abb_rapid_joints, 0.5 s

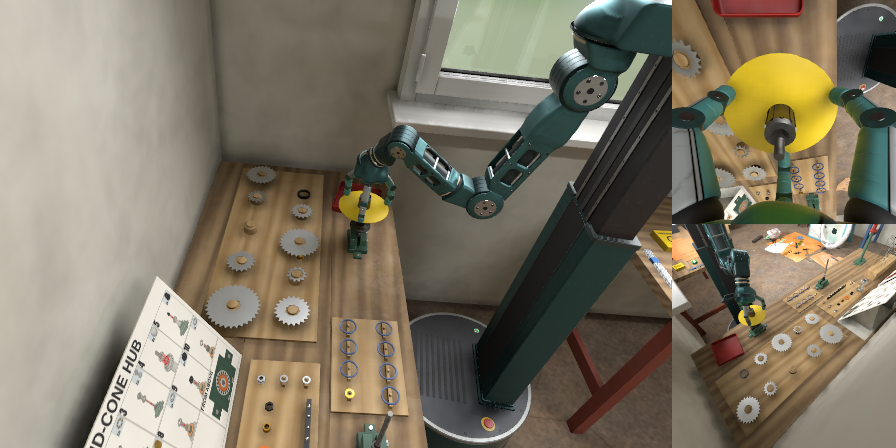R joints -1 11 114 -22 -91 -151, 468 -32 164, 0 0 -100, -82 58 0, 118, tips 0 -70 153, 57 33 153, -57 33 153. Torso joints 728. Base. Camera 494 935 914, 4 -75 -66, -98 -14 11
MoveAbsJ [-1.4,10.5,114.5,-22.4,-91.2,-150.8], vmax, fine, tool0;
g_MoveTo 117.8;
Set_thumb [0.0,-70.0,153.3];
Set_index [57.0,32.9,153.2];
Set_middle [-57.0,32.9,153.1];
Set_torso [727.9];
Set_base [0.0,0.0,0.0];

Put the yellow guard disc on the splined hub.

MoveAbsJ [-1.4,10.0,113.4,-22.4,-89.7,-150.2], vmax, fine, tool0;
g_MoveTo 123.4;
Set_thumb [0.0,-73.4,153.2];
Set_index [59.8,34.6,153.0];
Set_middle [-59.8,34.6,153.0];
Set_base [-0.1,0.0,0.0];
